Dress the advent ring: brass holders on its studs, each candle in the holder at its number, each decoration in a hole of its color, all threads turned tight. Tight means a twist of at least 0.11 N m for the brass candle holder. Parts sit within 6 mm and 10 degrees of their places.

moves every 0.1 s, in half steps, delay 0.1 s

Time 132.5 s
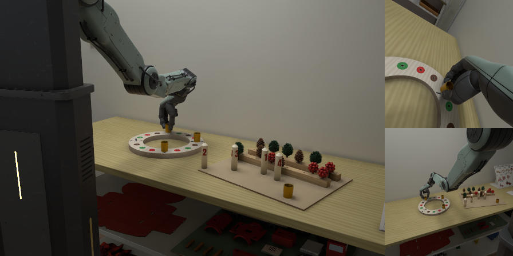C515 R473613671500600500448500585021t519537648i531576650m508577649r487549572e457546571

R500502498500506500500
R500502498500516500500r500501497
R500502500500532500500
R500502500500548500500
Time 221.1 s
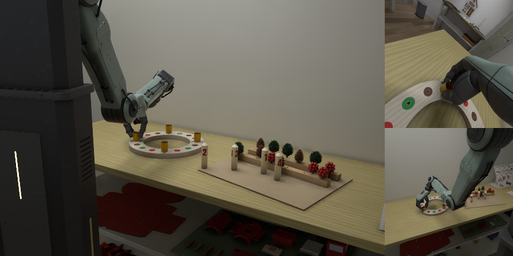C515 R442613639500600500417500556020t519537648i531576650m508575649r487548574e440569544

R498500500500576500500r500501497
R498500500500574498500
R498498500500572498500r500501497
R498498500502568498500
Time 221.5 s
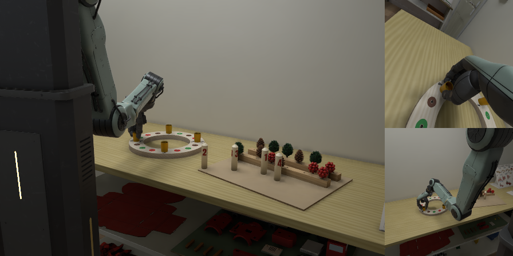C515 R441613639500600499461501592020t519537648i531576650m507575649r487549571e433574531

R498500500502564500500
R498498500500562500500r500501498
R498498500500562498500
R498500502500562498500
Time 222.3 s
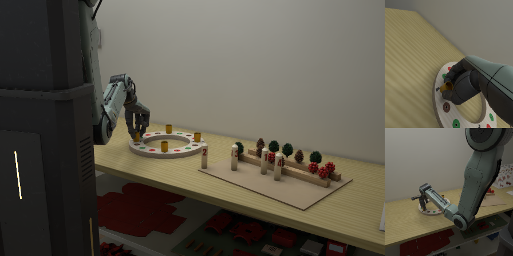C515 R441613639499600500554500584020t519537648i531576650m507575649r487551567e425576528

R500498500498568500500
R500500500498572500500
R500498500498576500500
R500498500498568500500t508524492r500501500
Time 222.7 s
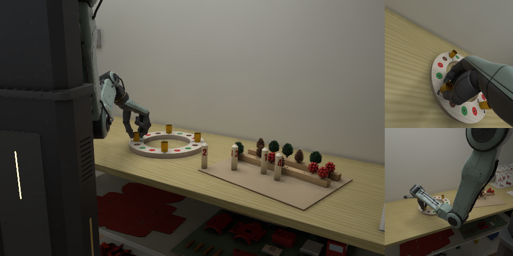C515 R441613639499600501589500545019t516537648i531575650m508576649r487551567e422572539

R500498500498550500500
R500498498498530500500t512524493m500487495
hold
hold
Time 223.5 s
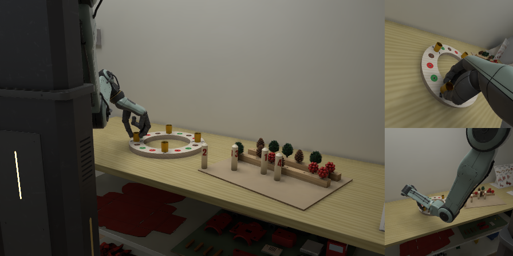C515 R441613639500600500599500511019t514538648i531574649m508577650r487552567e420569547

R498500502500526500500
R498498502500512500500t516524491
R500498500
Rt510523492i497489496m499485494
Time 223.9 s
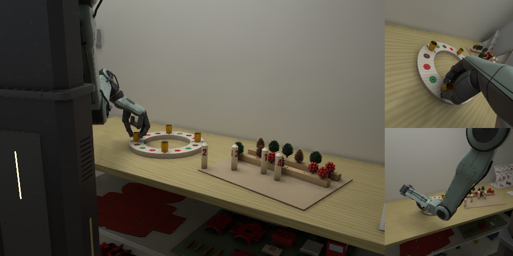C515 R441613639500600500600500500019t522538648i531574649m508578650r487552567e420567550

Rt506521493i497490497m499487495
R498500498500504500500t498508498i499496499m500494498
R499500496t495498500i501501500m501500500
R501500496500500502500i501501500m501501500
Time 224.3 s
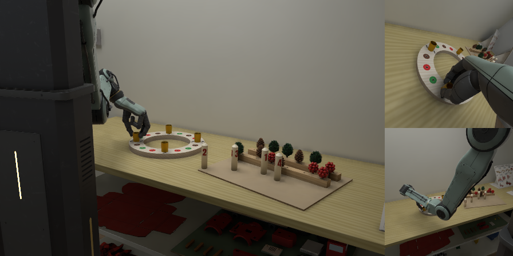C515 R441613639500600500600500499019t525538648i531574650m508578650r487552567e420567550

R501500496500492502500t496498500i500502500m500501500
R501500496500476500500t497499500
R501500496500458500500t498498500i500502500m500502500
R503500496500464500500t498494500i500507500m500506500r500499502
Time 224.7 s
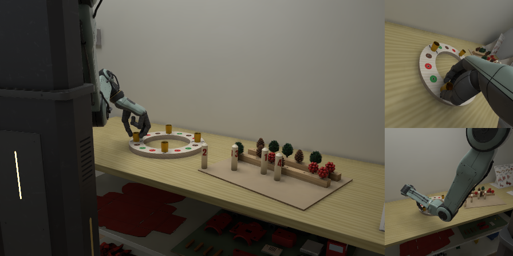C515 R441613639500600500599500516024t522535648i531576650m508580650r487552567e421570545

Rt497492500i500509500r500498506
R500500500500496500500i500506500m500502499r500499506
Rt499498500r500499507
Rm500499500r500499506
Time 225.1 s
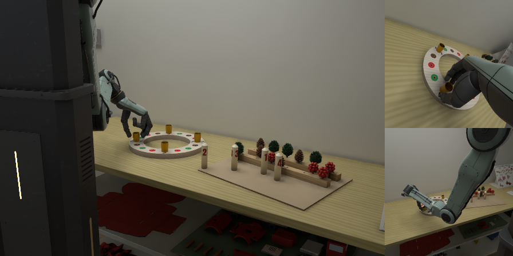C515 R441613638500600500597500523038t520528648i531584650m508584649r487550574e421571543

R500486500r500498505
R502466498r500499503
R515458486500496500500t500499500i499501500
R532462469500492500500t500505500i499498500m500497499r500500499
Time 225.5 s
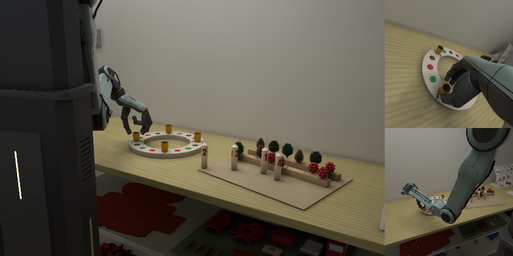C515 R442607637500600500597500524037t520528648i531584650m508584650r487549579e421571543

R549468450500490498500t500501500i500499500m500498500r500500501
R564474436500488498500t500502500i500499500m500498500r500500501
R571480429500488498500t501509498i500495499m499495499r500500498
R574484426500488498500t500500501i500499500m499500500r500499500
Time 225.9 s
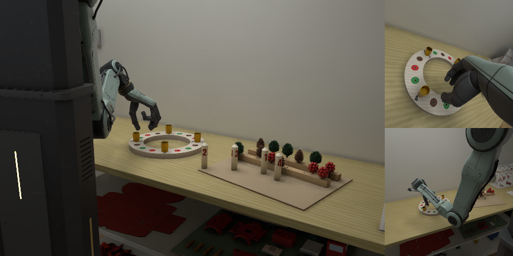C515 R455601625500600501594499533030t520533648i531582649m508580649r487549579e426575530

R574486426500488498500t500502500i500499500m500499500r500500499
R573486427500490500500t499495501i500501501m501503501r500500501
R573486427498490498500
R574486426498492498500r500500501
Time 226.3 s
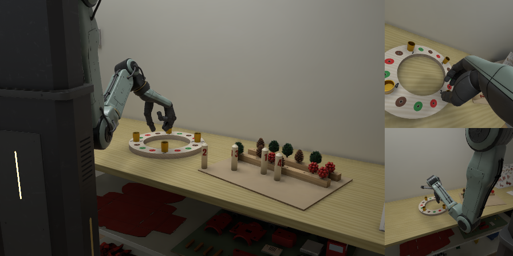C515 R472598609501600501591499541031t520531648i531582650m508581650r487548579e428578516

R574486426500492498500
R575486428500492498500
R573486427500494498500
R574486426500494498500
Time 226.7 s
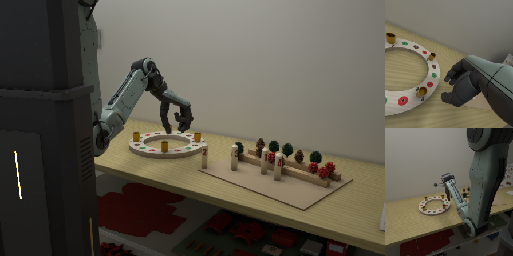C515 R489595592501600502589498546033t519530649i531581650m509582650r487548580e427578507

R573486427501494496500
R573488427499496496500
R566492434498496498500
R557502443498496498500
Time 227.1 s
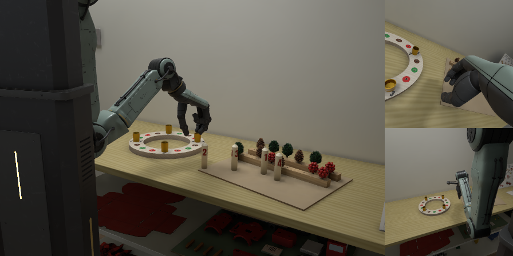C515 R505592577502600502586497550033t519530649i531581650m509582650r487548580e426579505

R541514460500498498500
R522526477
R508522491
R502510498
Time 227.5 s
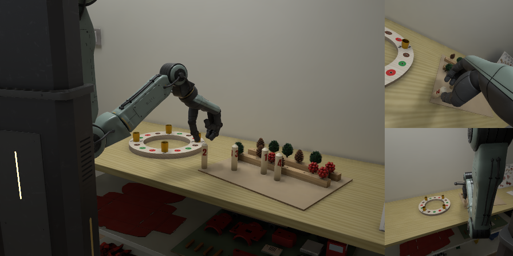C515 R511596571503600502586497551033t519530649i531581650m509582650r487548580e425579503

R500502500
hold
R500500500500498500500
R500508500
R500518500
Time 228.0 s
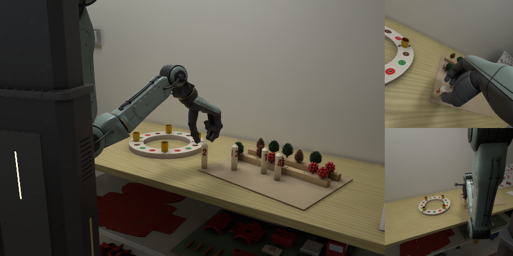C515 R511596571503600502585496552033t519530649i531581650m509582650r487548580e424579503

R500526500
R500530502
R500528500
R500522500t500501500i500499500m500499500
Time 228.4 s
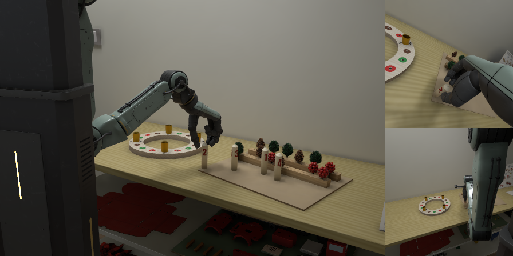C515 R511602571503600502585497552033t519530649i531581650m509582650r487548580e422579502

R498516500t500504500i500495500m500495500
R498510500t500505500i500494500m500494500
R500504500i500494500m500494500
Rt500504500i500494500m500494500
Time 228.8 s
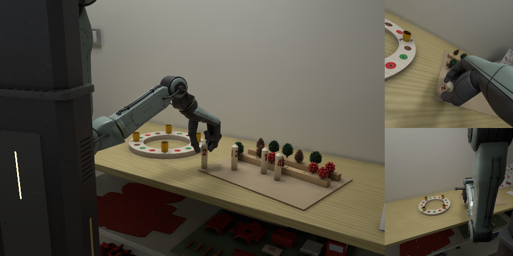C515 R511605571503600502585497552024t520534649i531576650m509577650r487548580e422578501

Rt500504500i500494500m500494500
R500500500t500504500i500494500m500494500
Rt500499500m500499500
Rt500506498i499497498m499497498r500500499
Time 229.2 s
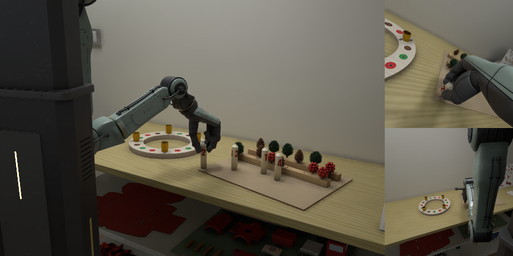C515 R511605571503600502585496552016t520536649i531570651m509571651r487548580e421578501

R500502500t501515496i499494498m499494497r500500497
Rt502522493i498492497m499491496r500500496
Ri498491497r500500496
Ri498489496m500490496r500500497
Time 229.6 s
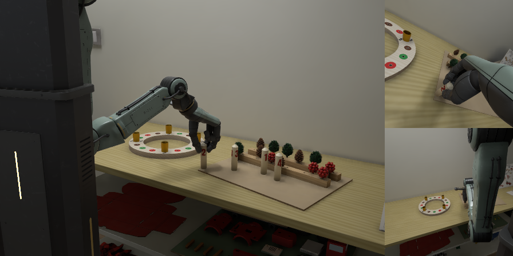C515 R511606571503600502585496552013t520539648i531570650m508571650r487548576e421578501

Rr500500497
R500488500r500501497
R500472500
R500460512r500501497
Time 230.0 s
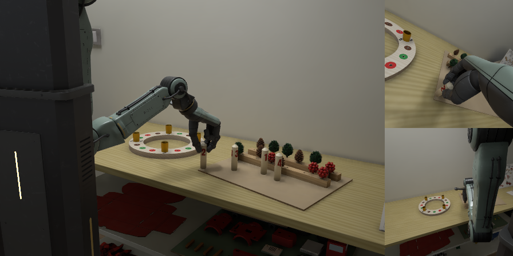C515 R511604571503600502585496552013t520539648i531570650m509570650r487549572e422578502

R499454530498496500500
R497452554498492500500r500501497
R495458576500490502500
R494468592500490502500
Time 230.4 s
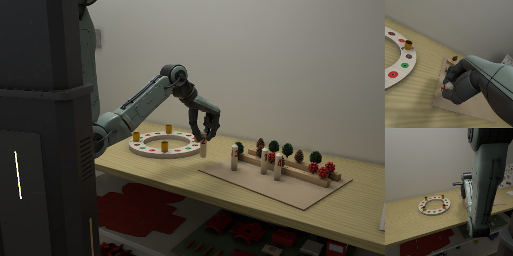C515 R510594580503600502583496555013t520539648i531570650m509570650r487550569e431578509

R495474599500490500500r500502499
R495476601502492500500
R493476600502492500500
R493478600502492500500
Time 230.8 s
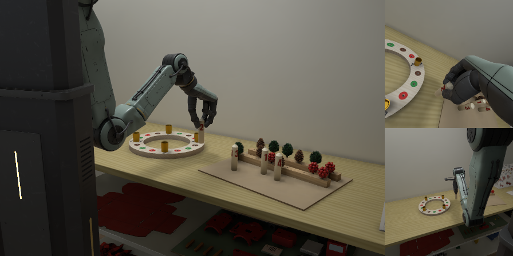C515 R509588602503600502579497561013t520539648i531570650m509570650r487552568e440576523

R493478600502494500500
R493478598502494500500
R493482596
R495488588502496498500
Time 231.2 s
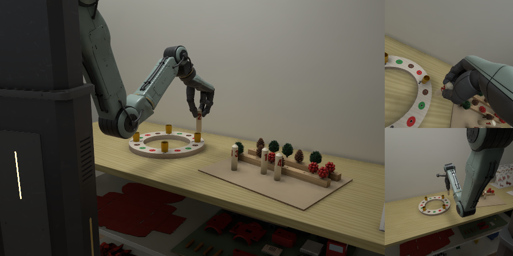C515 R506583626502600502576497564013t520539648i531570650m509570650r487552568e446570539

R495498574
R498512548
R500526524
R501524506
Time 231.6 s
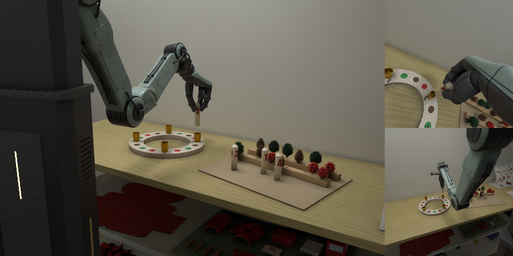C515 R506585638503600502576497565013t520539648i531570650m509570650r487552568e448567545

R500510500500498500500
hold
hold
R500508500
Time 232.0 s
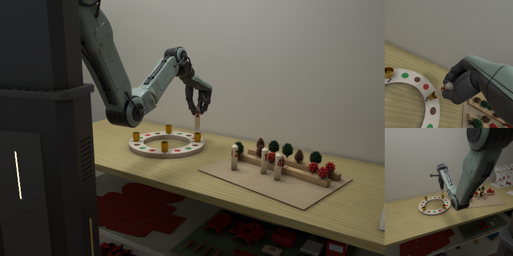C515 R506587638503600502575497566013t520539648i531570650m509570650r487552568e447567545

R502518500
R502520500
R500516500
R500514500
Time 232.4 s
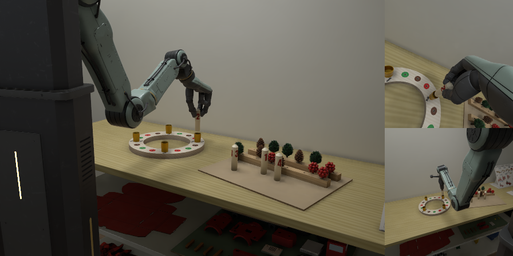C515 R506590638503600502575497566013t520539648i531570650m509570650r487552568e447568544

R500514500
R500512498
R500510500
R500506500
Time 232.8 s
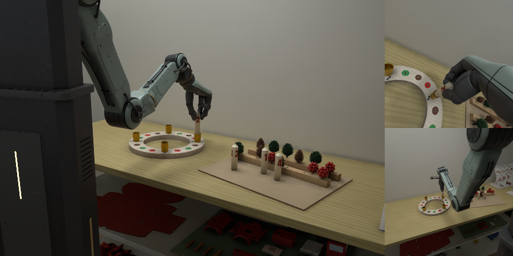C515 R506593638503600502575497566012t520539648i531570650m509570650r487552568e446568543

hold
hold
R500512500t503523492i497487495m499488494
R500520500i497486495
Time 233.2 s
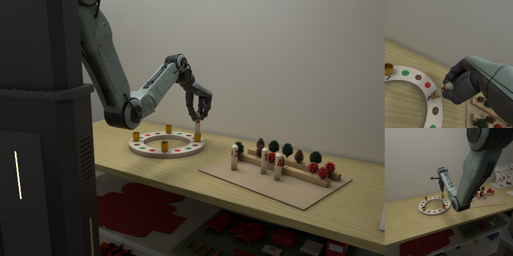C515 R506594638503600502575496566012t520539648i531570650m509570650r487552568e446568543

R498524500t504524492
R498528498
R500532498
R500530498t503524492
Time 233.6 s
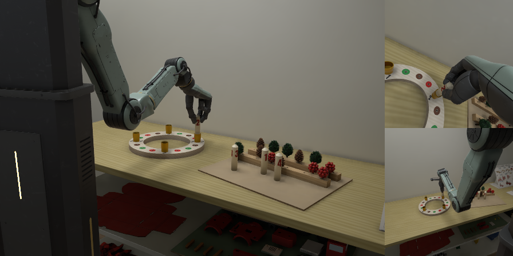C515 R506598638503600503575496566012t520539648i531570650m509570649r487552568e446569542

R498524500
R498516500
R498508498
R498500498
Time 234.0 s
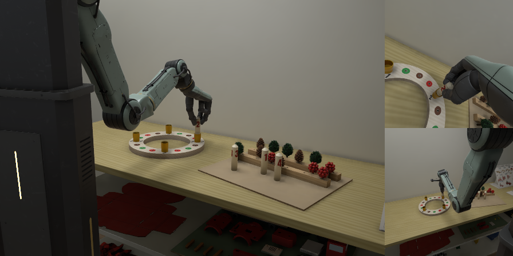C515 R506598638503600503575496566012t520539648i531570650m509570649r487552568e446569542

R498498500
R498498500500500500500
hold
hold
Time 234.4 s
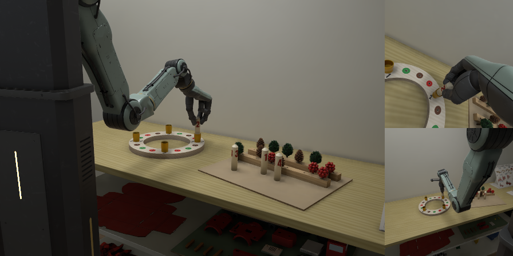C515 R506598638503600502575496566014t520538649i531570651m508571650r487552568e446569542

R500500500t501512497i499493498m499494498
Rt500501500i500500501m500499500
Rt500499500i500501500m500501500
hold
R500502500t500500499i500501499m500501499
Rt500499500m500501500
Rt500496500i499505500m500505500r500500501
Rt500493500i499509499m500509500r500498505
